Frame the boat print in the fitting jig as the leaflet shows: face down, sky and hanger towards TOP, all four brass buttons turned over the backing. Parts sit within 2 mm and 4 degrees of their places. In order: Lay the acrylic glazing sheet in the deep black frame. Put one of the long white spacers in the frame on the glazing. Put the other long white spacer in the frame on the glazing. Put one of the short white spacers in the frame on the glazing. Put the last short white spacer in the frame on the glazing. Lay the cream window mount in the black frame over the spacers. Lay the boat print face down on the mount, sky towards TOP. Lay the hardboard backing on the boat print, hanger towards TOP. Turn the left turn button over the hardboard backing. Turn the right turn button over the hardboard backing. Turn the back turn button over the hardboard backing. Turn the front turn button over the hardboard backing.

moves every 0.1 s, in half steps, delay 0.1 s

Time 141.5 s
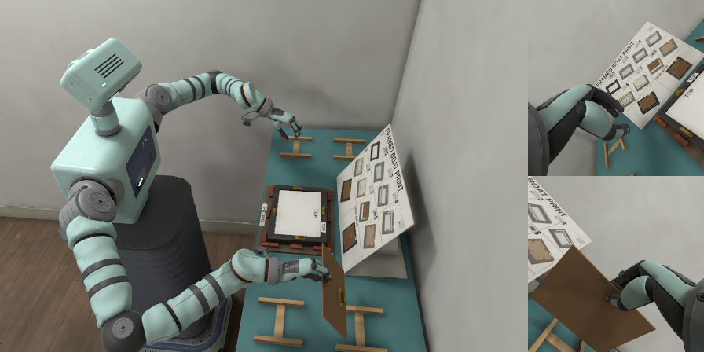C545 R523710368573569494568427495000t513534603i520545604m505545604e417690326 L511702496532594491409534525021t513478604i520444606m506444605e441690569

R465492587500498503500e527522522
R482496596e546540542
R492498600500502500500e557548559
R496500605e561550569
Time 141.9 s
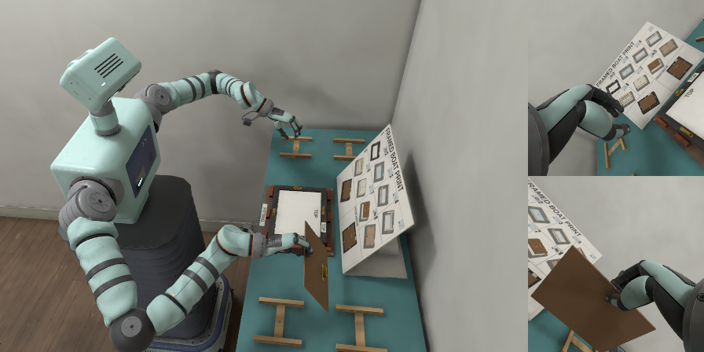C545 R515709386572570496570428496000t513534603i520545604m505545604e421695330 L512702496532594491409534525021t513478604i520444606m506444605e441690569

R497500606500502500500e558548577
R496500605e555544586
R494498606500502500500t500511496i499493497m499493496e550538591
R496502605e545534595
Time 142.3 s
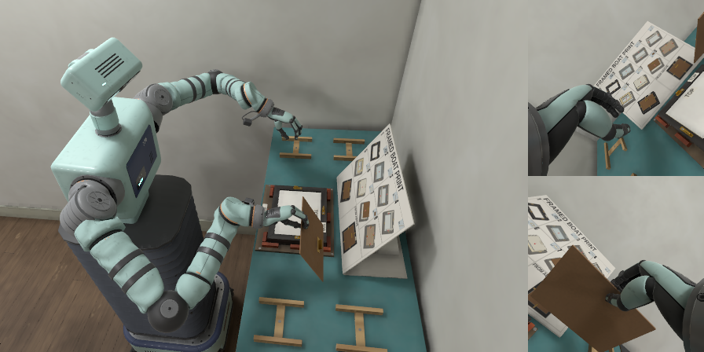C545 R515710410571570494570428494000t513534603i520545604m505545604e434706347 L512702497532594491409534524021t513478604i520444606m506444605e441689569

R496500605501502499500e540528598
R496500602e533522599
R496500602500502500500e527514602
R496500602e521506602
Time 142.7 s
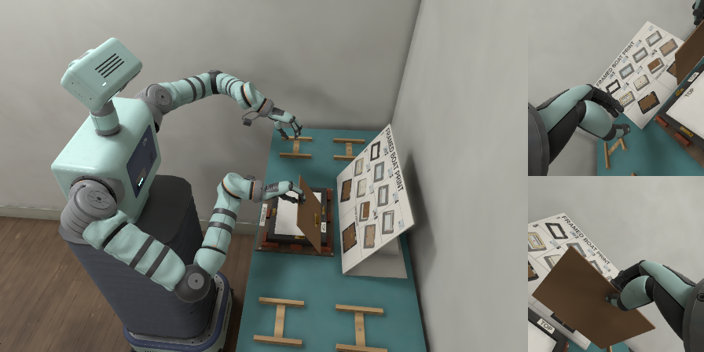C545 R515711433571570493570429493000t513534603i520545604m505545604e443713369 L512703497532594491409534524021t513478604i520444606m506444605e441690569

R496500585500502500500e514500584
R495498555e508498557
R495496530e505498531
R497498514e503498514
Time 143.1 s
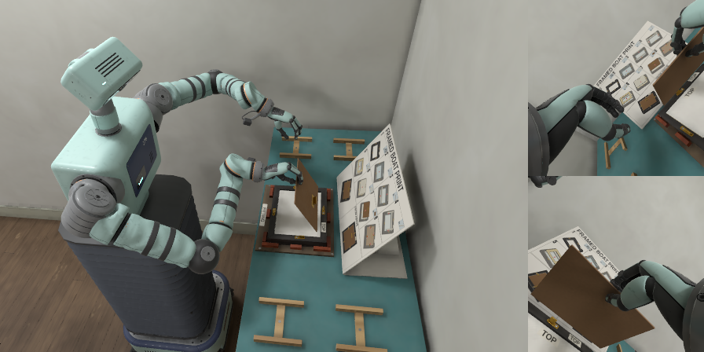C545 R514711452571570491570429492000t513534603i520545604m505545604e446714387 L512703497532594491409534524021t513478604i520444606m506444605e441690569

R499498504e501498507
R497496500e500498503
Re501498501
hold
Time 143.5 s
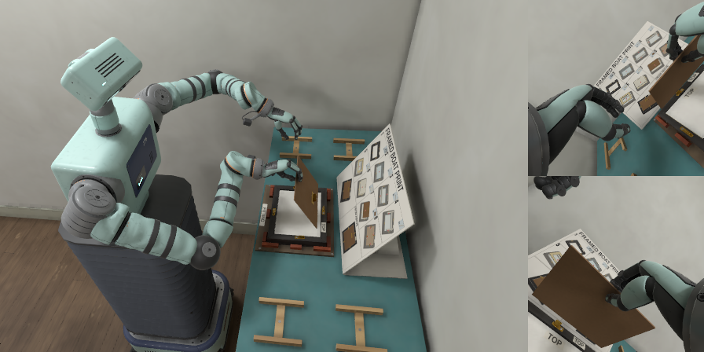C545 R514711454571570491570429492000t513534603i520545604m505545604e446714389 L512703497532594491409534525021t513478604i520444606m506444605e441690569

hold
hold
hold
hold
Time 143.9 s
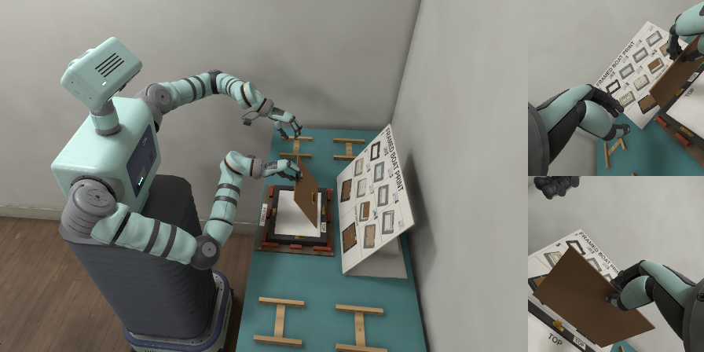C545 R514711454571570491570429492000t513534603i520545604m505545604e446714389 L512703497532594491409534524021t513478604i520444606m506444605e441690569

R496496496
hold
hold
R499498496
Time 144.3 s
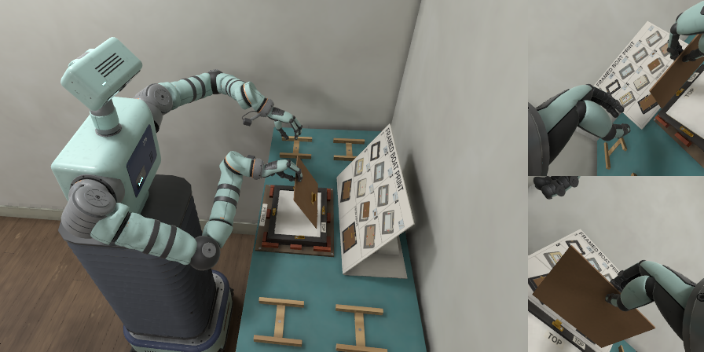C545 R514711454571570492570429492000t513534603i520545604m505545604e446714389 L512703497532594491409534524021t513478604i520444606m506444605e441690569

R499504496503500500500
R499510493506498500500
R499518490507496499500
R497524489510496499500
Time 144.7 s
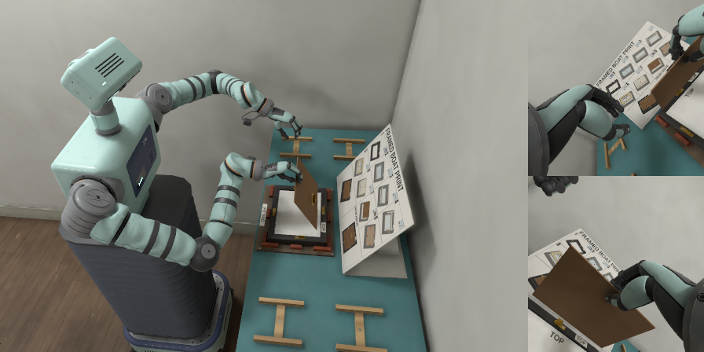C545 R514713453570571493570429491000t513534603i520545604m505545604e446714388 L512703497532594491409534524021t513478604i520444606m506444605e441690569

R499522490507496499500
R499516493504498499500
R497510497
R497508497e501496496
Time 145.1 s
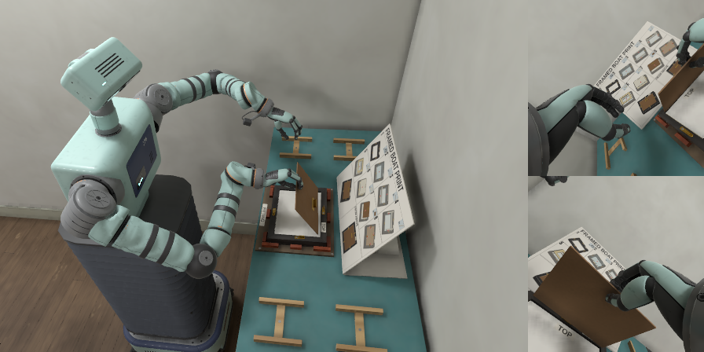C545 R515718452571570499570429489000t513534603i520545604m505545604e444716384 L512703497532594491409534525021t513478604i520444606m506444605e441690569

R497504494
R496498490
R497496489
R497496489t500510496i498493497m500492495
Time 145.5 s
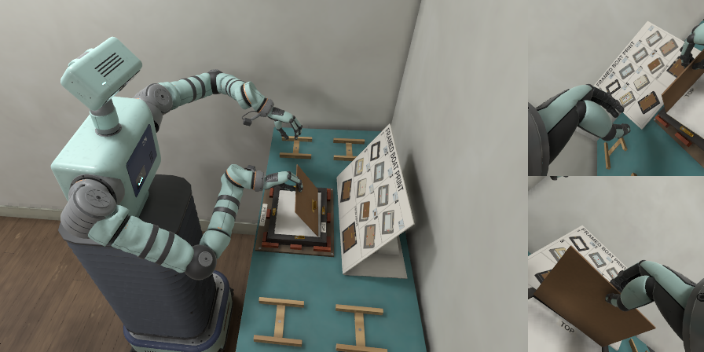C545 R514720451571570499570429489000t513534603i520545604m505545604e444716383 L512703497532594491409534524021t513478604i520444606m506444605e441690569

R497500494
R500502500496502501500
R501504507492506500500m499493496
R503506511489506500500
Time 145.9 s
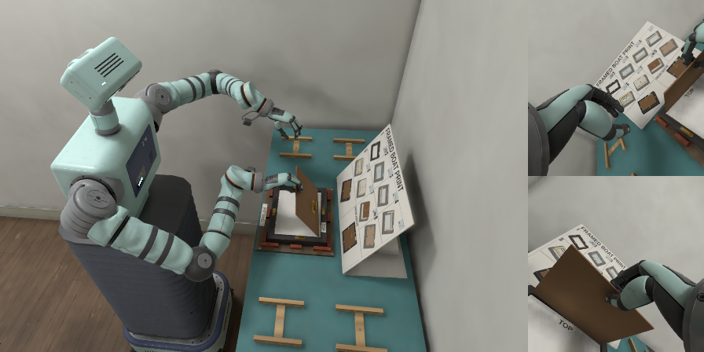C545 R515720450571571498570429489000t513533603i520544604m506544604e444716383 L511703497532594491409534524021t513478604i520444606m506444605e441690569

R493510513493504498500
R480514511496502496500
R467522507499500493500
R458530505502500490500e482524498
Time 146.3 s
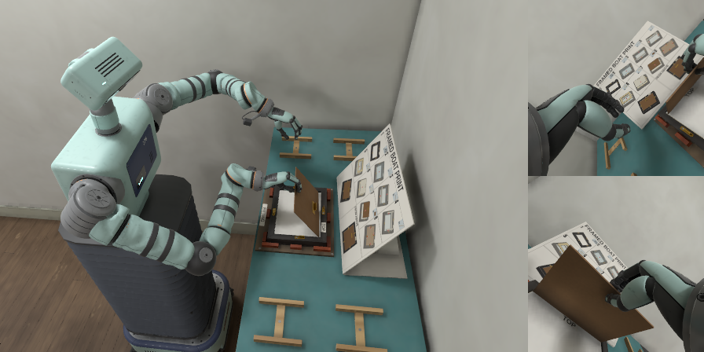C545 R513723453572569491569428491000t513533604i520544604m507544604e443718387 L512703497532594491409534524021t513478604i520444606m506444605e441690569

R458536502502498490500e482522496
R466536502502498490500e480520494
R482526498502498493500
R496516496t501512496i498495498m498494497
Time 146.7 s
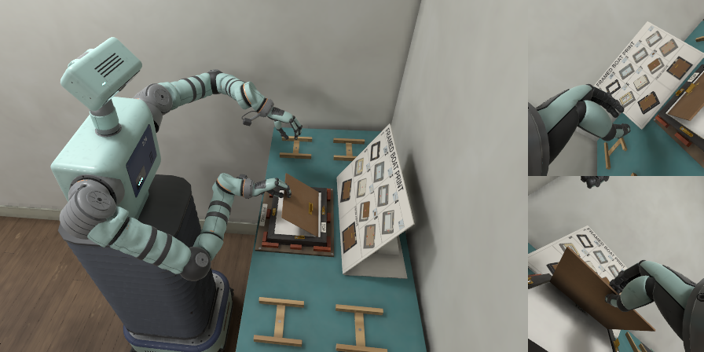C545 R505731454577564492563423491000t513533604i520543604m506544603e438723386 L511702497533594491409534525021t513478604i520444606m506444605e441689569

R504506496
R504500496
hold
R501496496
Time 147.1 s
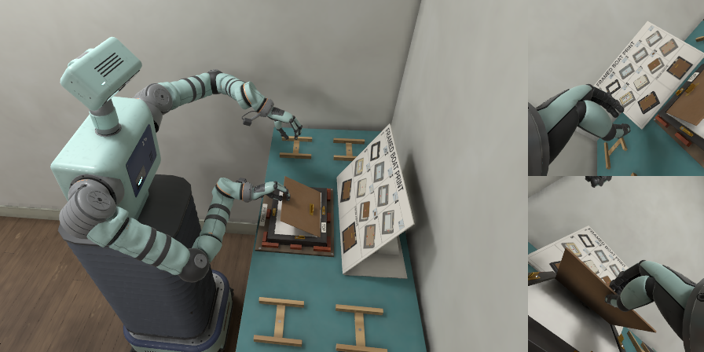C545 R505734454577563493562422492000t513532604i519543604m505543603e438724386 L511703497532594491409534524021t513478604i520444606m506444605e441690569

hold
R501498496
Rt501510497i499497499m500496498
R501502496500500503500t500503499i500499500m500499500
R500508497500500506500t500499500i500501500m500501500
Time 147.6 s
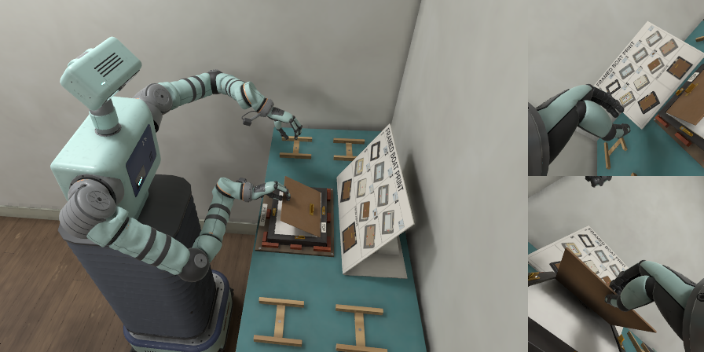C545 R506733454577563493562422492000t513532604i519543604m505543603e438724386 L511703497532594491409534524021t513478604i520444606m506444605e441690569

R500516497500500511500t500499500i500501500
R501522499501502518500t500499500i500502500m500502500
R501528501501502521500t500498500i500503500m500503500
R500528503500500520500t500495499i500507500m500507500e503500509
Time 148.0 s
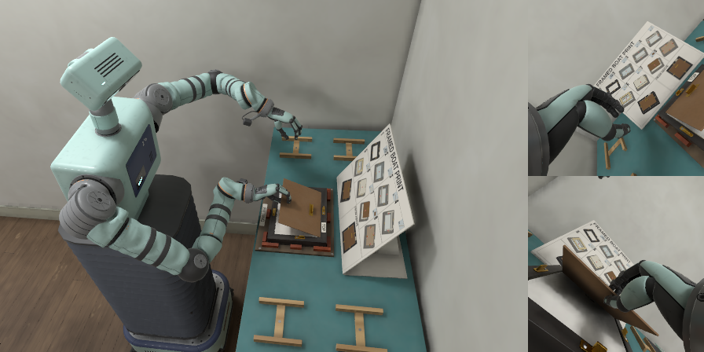C545 R506738454571570493569428491002t513530604i519545604m505545603e437724387 L512703497532594491409534525021t513478604i520444606m506444605e441690569

R497524503501500516500t500493499i501510500m500511501e503498506
R493518501501500513500t500493500i501511501m500511502
R486508500t500494500i501507501m500506502
R479500501i500502501m500501501
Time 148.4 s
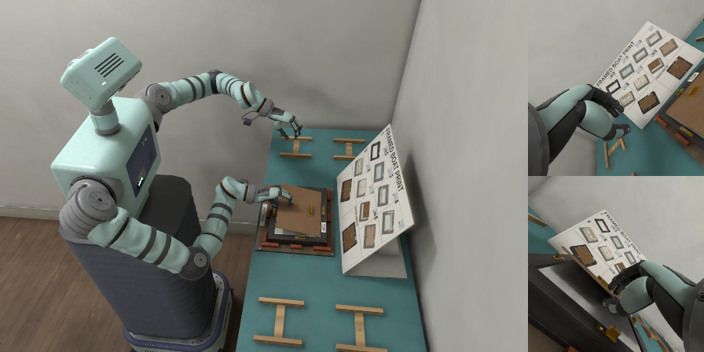C545 R505744455562578493577437491019t513523604i520554604m505555604e437725388 L512703497532594491409534524021t513478604i520444606m506444605e441690569

R477496503
R477496503
R477496500t500501500i500499500
R477492500
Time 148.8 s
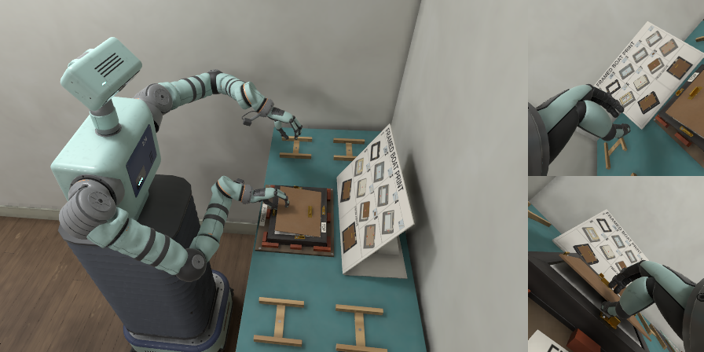C545 R501744455562578493578438491025t512519604i520557605m505556605e434727388 L511703497532594491409534525021t513478604i520444606m506444605e441690569

R480482500t500503500
R482470498500500503500e503498500
R486454497500494511500
R494442494501490518500
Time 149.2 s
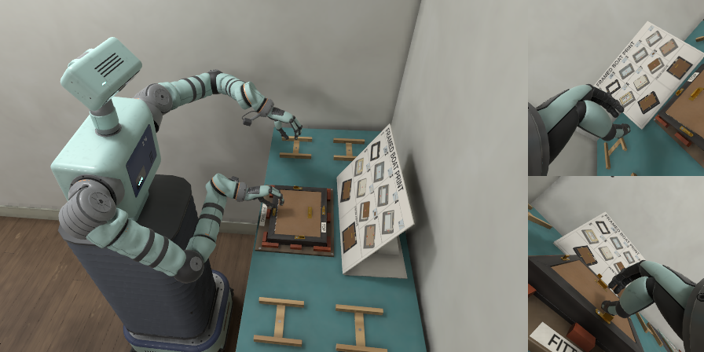C545 R497741456561579493578439491022t513521604i520556605m505556605e433728388 L512703497532594491409534524021t513478604i520444606m506444605e441690569

R497448494501490516500
R499462496500492511500
R500476497501496507500
R499488499
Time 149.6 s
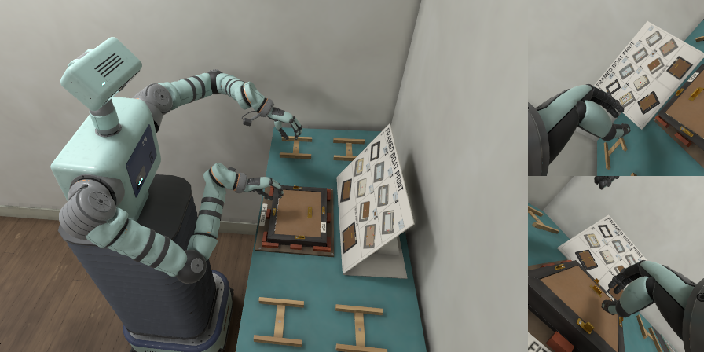C545 R496731455551586498586448497021t513522604i520556605m505556605e435726387 L512703497532594491409534524021t513478604i520444606m506444605e441690569

hold
R497496497500500500500
hold
hold
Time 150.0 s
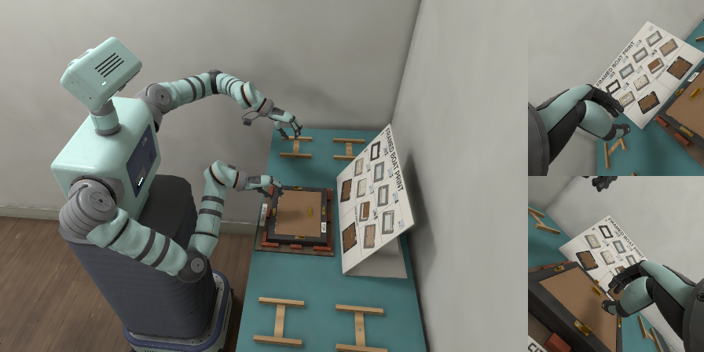C545 R496730455550586498586450497021t513522604i520556605m505556605e435726387 L512703497532594491409534524021t513478604i520444606m506444605e441690569

R499498499i500501500
Rt512506500i501509501m500505502
Rt532520494i502529499m500516504
Rt542536482i502549488m500543500
Rt532548468i501552478m499564483
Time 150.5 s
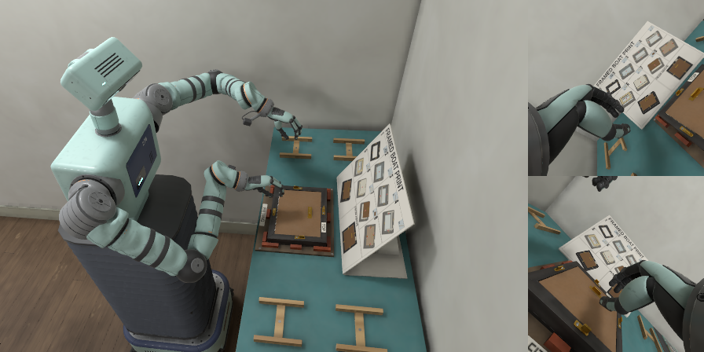C545 R496730455550586498586450497024t525527604i521566606m505561607e435726387 L512703497532594491409534524021t513478604i520444606m506444605e441690569

Rt505550462i500533482m498554478
Rt492536471i500515488
Rt493517485i500506494m499505495
Rt497503498i497495505m500494505
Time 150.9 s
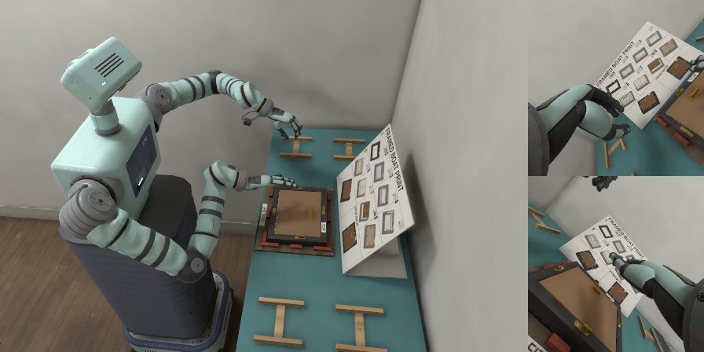C545 R496730455550586498586450497026t554581567i522615587m504624591e435726387 L512703497532594491409534524021t513478604i520444606m506444605e441690569

Rt497488509i492470519m499464517
Rt490476512i493441522m500427503
Rt480466508i496432513m501422473
Rt473463497i499453502m502447457
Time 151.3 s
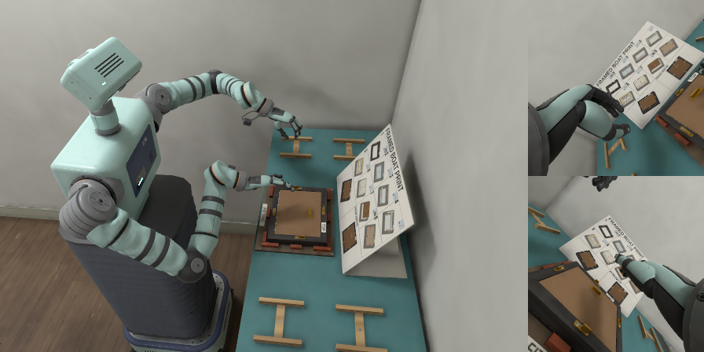C545 R496730455550586498586450497001t546576572i515591603m503590606e435726387 L512703497532594491409534524021t513478604i520444606m506444605e441690569

hold
Ri500490497
Rt495494498
R500498500t497498498i500499500
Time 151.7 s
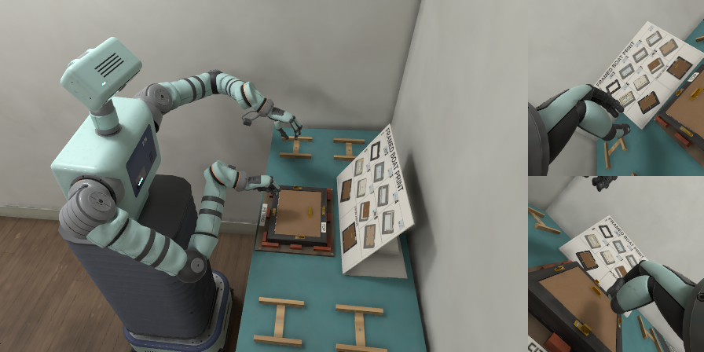C545 R496730455550586498586450497000t523540571i514542605m505537564e435726387 L512703497532594491409534524021t513478604i520444606m506444605e441690569

R506502511500496500500t499499499
R514510526500492503500t499499499e521480507
R526518544499488504500t499499499e531470517
R535526558500484506500t499500498i500499500e534464529
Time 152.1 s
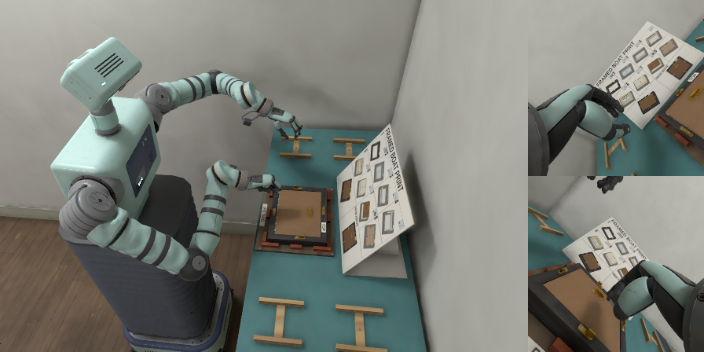C545 R498732458550587500587450499000t520537570i514541605m505537563e437724388 L511703497532594491409534524021t513478604i520444606m506444605e441690569

R537528564500482506500t498500498
R540528564500482506500
R540528564500482506500
R537526561501482507500
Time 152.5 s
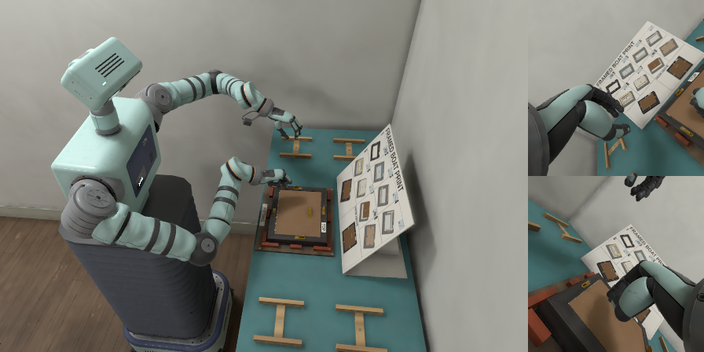C545 R507739472546589504588454511000t518537568i514540605m505537563e444717396 L512703497532594491409534524021t513478604i520444606m506444605e441690569

R526518547501486504500e518466538
R517510531501490501500e512474527
R508504517501494501500
R503500506
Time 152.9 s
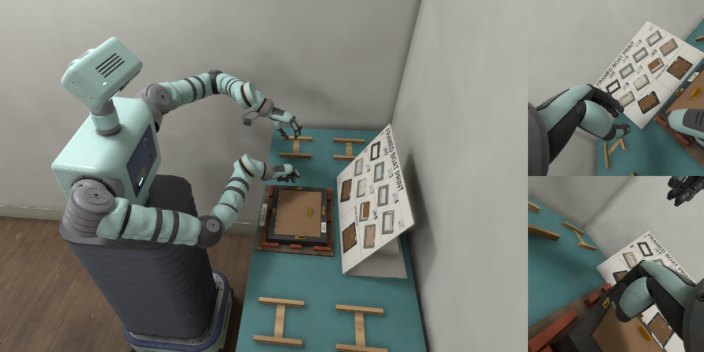C545 R513744483542590508588457520000t518537568i514540604m505537563e447710404 L512703497532594491409534524021t513478604i520444606m506444605e441690569

hold
hold
R499510496501498501500
R500522494
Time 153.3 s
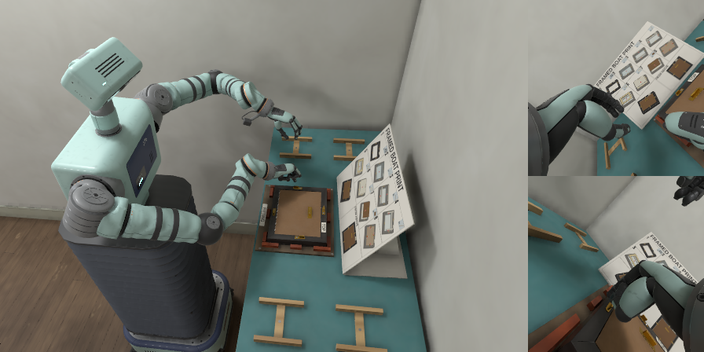C545 R514744484541591509588458520000t518537568i514540604m505537563e448709405 L512703497532594491409534525021t513478604i520444606m506444605e441690569

R499514484
R496502476501496499500
R498498469500484500500
R502498467500470500500
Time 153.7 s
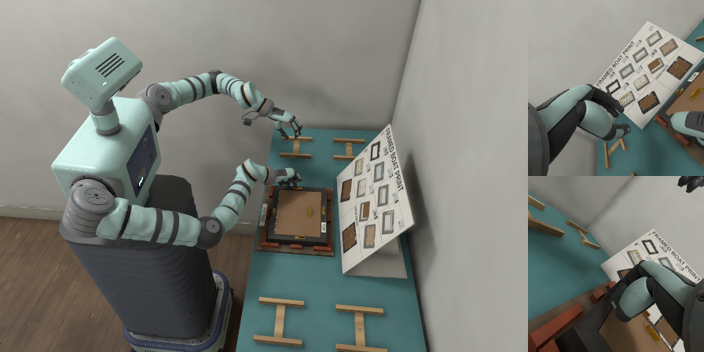C545 R514748481541591511588458522000t518537568i514540605m505537563e447711402 L512703497532594491409534524021t513478604i520444606m506444605e441690569

R508498468500464500500
R512496469500462500500e523458449
R517498472500462500500e525450462
R522498476499464499500
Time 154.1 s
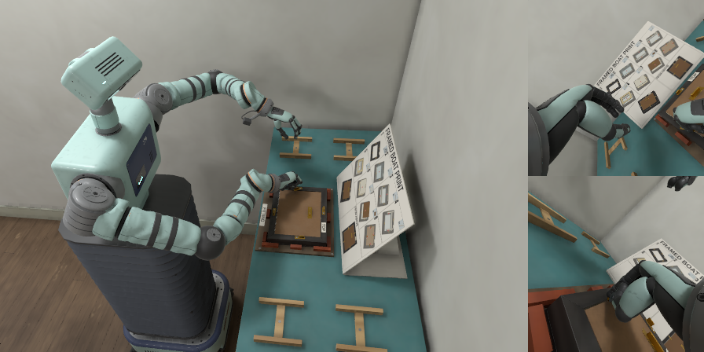C545 R514748478537591521579458544000t518537568i515540604m505537563e451706390 L511702497533594491409534524021t513478604i520444606m506444605e441690569

R523498481499464499500
R524498482497466500500
R520498483499480499500
R514498486500494500500i498506502
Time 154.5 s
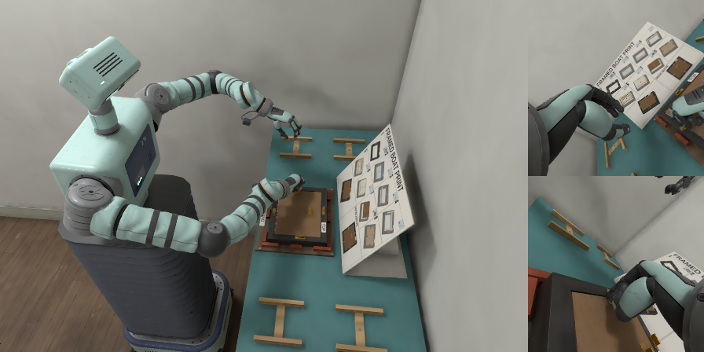C545 R517747477529591531564458564000t518537568i515535603m505537563e455695387 L511702497533594491409534524021t513478604i520444606m506444605e441690568

R502496490i498507502
R490492493i498509503
R487482496i498509503
R490474493499502499500i498508502
